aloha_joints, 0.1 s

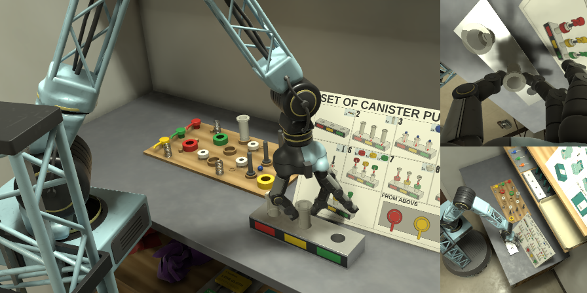R joints 58 22 2 129 -3 28 6, 340 -412 936, 1 -3 -100, 52 -85 4, 24, tips 0 -24 175, 30 95 176, 0 23 177, -30 104 173. Torso joints 504. Camera -602 -660 1637, 80 37 -48, 37 -92 -10
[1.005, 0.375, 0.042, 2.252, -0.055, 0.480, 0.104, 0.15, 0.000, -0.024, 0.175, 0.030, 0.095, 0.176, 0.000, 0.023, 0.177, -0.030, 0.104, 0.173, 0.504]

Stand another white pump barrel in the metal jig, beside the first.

[1.004, 0.385, 0.040, 2.253, -0.056, 0.469, 0.104, 0.06, 0.000, -0.010, 0.170, 0.030, 0.095, 0.176, 0.000, 0.003, 0.170, -0.030, 0.108, 0.169, 0.504]
